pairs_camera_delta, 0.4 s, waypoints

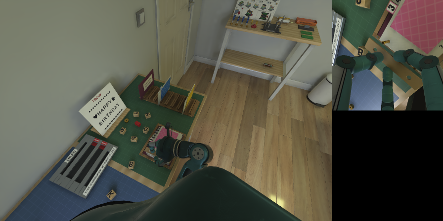R -43 189 676, -44 39 81, 79 59 15, 21, tips 0 -17 151, 17 10 152, -17 10 152. Base. Head -52 52. Camera 737, 0 -62 -78

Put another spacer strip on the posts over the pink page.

position x=+5 y=-4 z=+12 rotation rx=-0.4 ry=+0.1 rz=-0.1 grip=-15 thumb thumb_x=+0 thumb_y=-1 thumb_z=+0 index index_x=-5 index_y=-3 index_z=-2 middle middle_x=+5 middle_y=-2 middle_z=-2 | base forward=+0 left=+0 turn_left=+0.0
